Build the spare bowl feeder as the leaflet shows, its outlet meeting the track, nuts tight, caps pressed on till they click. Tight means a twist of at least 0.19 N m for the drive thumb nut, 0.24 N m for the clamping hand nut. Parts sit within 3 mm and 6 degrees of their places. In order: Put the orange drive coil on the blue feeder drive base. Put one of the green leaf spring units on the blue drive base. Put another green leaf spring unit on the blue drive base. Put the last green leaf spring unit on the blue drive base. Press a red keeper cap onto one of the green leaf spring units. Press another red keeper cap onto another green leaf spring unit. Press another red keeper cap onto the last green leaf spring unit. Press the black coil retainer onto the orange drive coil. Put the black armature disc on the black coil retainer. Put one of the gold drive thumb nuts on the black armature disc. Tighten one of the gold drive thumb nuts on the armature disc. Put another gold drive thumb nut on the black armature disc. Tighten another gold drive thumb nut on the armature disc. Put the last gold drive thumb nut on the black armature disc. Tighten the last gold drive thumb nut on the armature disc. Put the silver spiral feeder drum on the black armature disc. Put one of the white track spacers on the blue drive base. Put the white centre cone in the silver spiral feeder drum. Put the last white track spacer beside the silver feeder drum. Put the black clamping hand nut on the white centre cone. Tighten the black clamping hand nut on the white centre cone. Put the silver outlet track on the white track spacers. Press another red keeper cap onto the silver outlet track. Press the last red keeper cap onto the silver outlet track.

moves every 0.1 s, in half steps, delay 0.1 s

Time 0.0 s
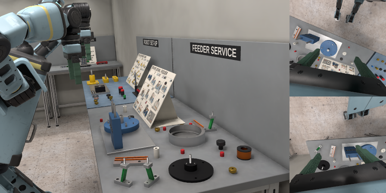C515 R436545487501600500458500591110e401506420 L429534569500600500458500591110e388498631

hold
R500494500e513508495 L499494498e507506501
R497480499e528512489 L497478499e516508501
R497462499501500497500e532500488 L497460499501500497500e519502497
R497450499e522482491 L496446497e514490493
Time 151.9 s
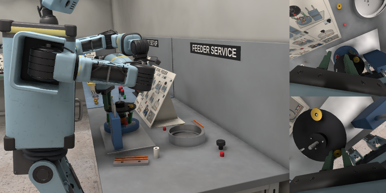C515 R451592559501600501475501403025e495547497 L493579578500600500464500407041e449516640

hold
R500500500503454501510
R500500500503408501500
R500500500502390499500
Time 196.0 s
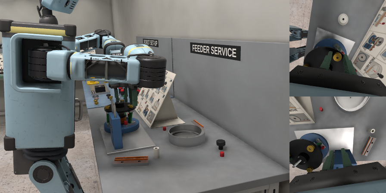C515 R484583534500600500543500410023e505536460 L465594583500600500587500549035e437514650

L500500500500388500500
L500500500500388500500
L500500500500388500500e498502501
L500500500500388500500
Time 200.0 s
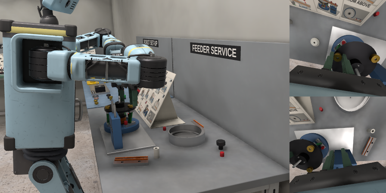C515 R484583534500600500543500410023e505536460 L465594583500600500523500403025e437512650

L498500501500526500500
L498500501500524500500
hold
L499500503503506501500
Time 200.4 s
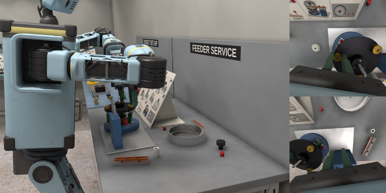C515 R484583534500600500543500410023e505536460 L465594583500600500502500400025e437512650

hold
hold
R508504502 L500502500500502500512
R517508507
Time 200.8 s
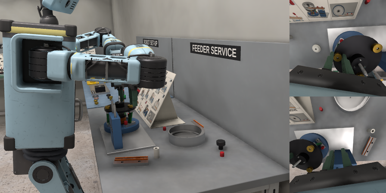C515 R484583534500600500543500410023e505536460 L465594583500600500500500400025e437512649

R538518512 L502504499
R559528518 L502500499
R581538525 L502496499
R596544528 L503490501
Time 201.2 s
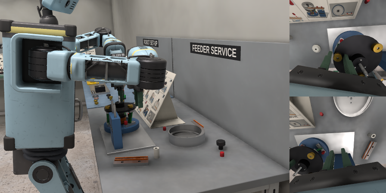C515 R492587536500600500543500410023e505538460 L465594583500600500499500400037e438512649

R605548531 L501476502
R605548531 L498466505500498500500
R602550530 L498462522500494500500
R595548529 L496466540500492500500
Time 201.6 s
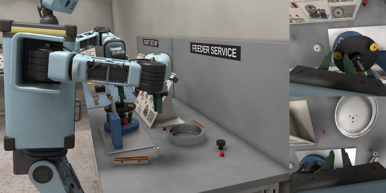C515 R514596543499600500543500410023e504541467 L465590584500600500499500400037e436509650

R577542525 L496482565500488500500e435496539
R557534517 L496502586500484500500e421510544
R533522512 L495524598500480500500e415524545
R514512506 L493538601500480500500e417534540
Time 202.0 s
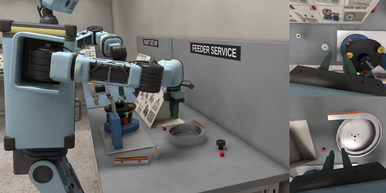C515 R531605548499600500543500410023e502544477 L464586597500600500508500400037e423509658

R505506502 L494546603500480500500e423536530
L494548600500480500500
L496548599502480499500
L493550599500480500500e441540513
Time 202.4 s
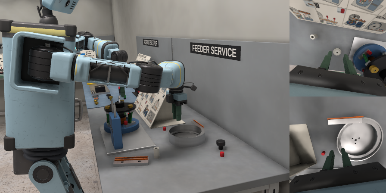C515 R533607549500600501543501410023e502544478 L463595619500600500523500403037e405516664

L494548596500482500500
L494546591502482499500
L495542573502486499500
R500500500 L499534553500490500500
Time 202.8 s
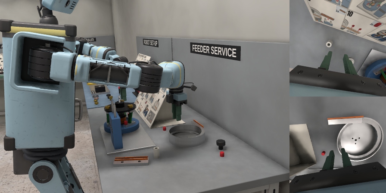C515 R532607549500600501543501410023e502544478 L461605639500600500536500407037e394523666

L501522531500494500500
L500512513
hold
hold
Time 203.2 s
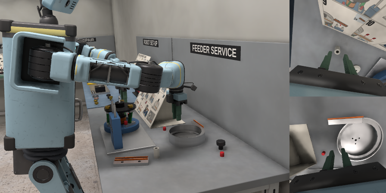C515 R533607549500600501543501410023e502544478 L460611647500600500541500409037e393525667

L500500500
hold
R500502500
R500506500
R500516500
R500530500
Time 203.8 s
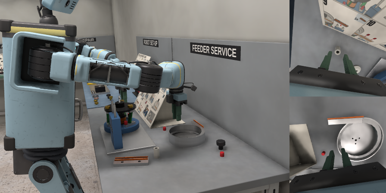C515 R532607549500600501543501410023e502545479 L460611647500600500541500409037e393525667

R502544499497500499500
R502548499
R500542500500500500500
R500526500
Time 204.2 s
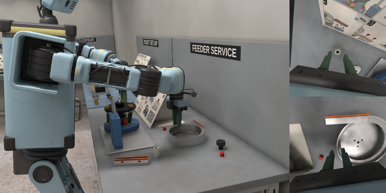C515 R533616549500600499543499410023e500549481 L460611647500600500541500409037e393525667

R499514498
R500506500
hold
hold
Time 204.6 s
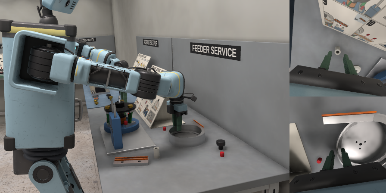C515 R533620549500600500543500410023e499551481 L460611647500600500541500409037e393525667

R500500500500500500477
hold
hold
hold
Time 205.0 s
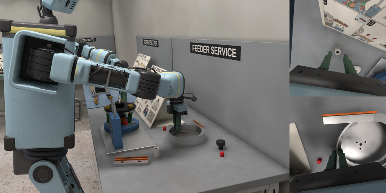C515 R533620549500600500543500410004e499551481 L460611647500600500541500409037e393525667

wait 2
R500494500
R498488501
R496470500500494500500
R493452499499486498500
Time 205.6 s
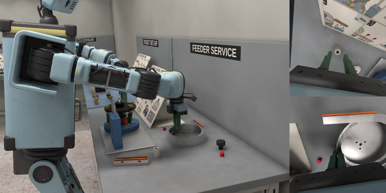C515 R532619549500600500543501410003e500550481 L460611647500600500541500409037e393525667

R485432501499474498500
R475422500497462499500
R469416501497452499500
R466414500498446501500
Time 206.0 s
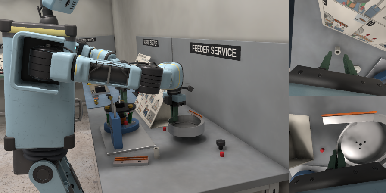C515 R529606549500600501559501419004e502544477 L460611647500600500541500409037e393525667

R464414501500444500500
R464412501499444498500
R462412502499442498500
R460414501500438500500
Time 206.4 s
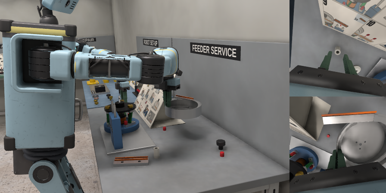C515 R521588549500600501587500450004e504535473 L460611647500600500541500409037e393525667

R457416500500432500500
R455416501499428498500
R452420503501426497500
R449428502501424497500
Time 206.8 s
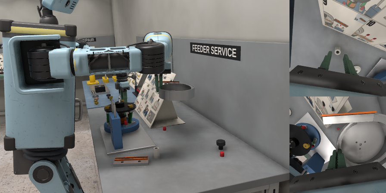C515 R512570549499600500600501498004e505526473 L460611647500600500541500409037e393525667

R449446502502422499500
R449464502502420499500e497478504
R446486501502418499500e498470501
R446500501501418497500e498478501
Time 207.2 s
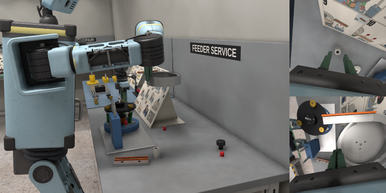C515 R501559549499600500584501554004e505520474 L460611647500600500541500409037e393525667

R444512500502418499500e500502504
R445514502503418501500e499512507
R446516501503416501500
R446516501504418498500
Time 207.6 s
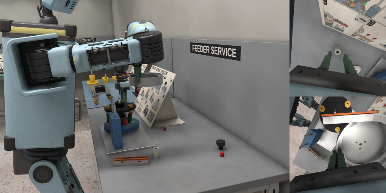C515 R489561549499600499537501593004e504519475 L460611647500600500541500409037e393525667

R447518503504422500500
R451518501503426501500
R460518501503440501500
R471516502503456501500
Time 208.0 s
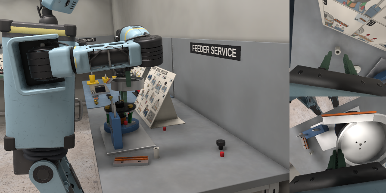C515 R478566549500600499479501598004e504522478 L460611647500600500541500409037e393525667

R483510502503476501500
R494504501503490501500
R497502499
hold
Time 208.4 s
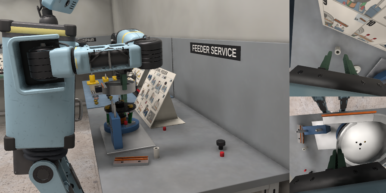C515 R474569549500600499458501591004e504524479 L460611647500600500541500409037e393525667

hold
R500496500504500503500
hold
hold
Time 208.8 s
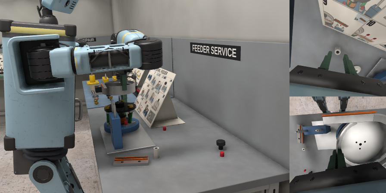C515 R473569549500600500458500591004e504524479 L460611647500600500541500409037e393525667

hold
R499498503
R499500503
R498504501
R499508498504498500500
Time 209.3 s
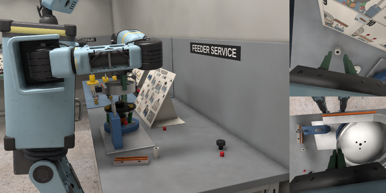C515 R473569549500600500457500591004e504525479 L460611647500600500541500409037e393525667

R500508500
R500508500
R498508501
R498508501
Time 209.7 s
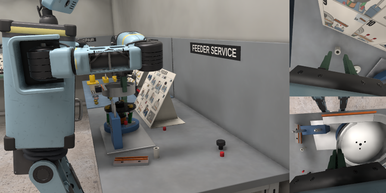C515 R473571549500600501457499590004e504526478 L460611647500600500541500409037e393525667

R500508500
R500508500
R500508500
R498508501504498503500
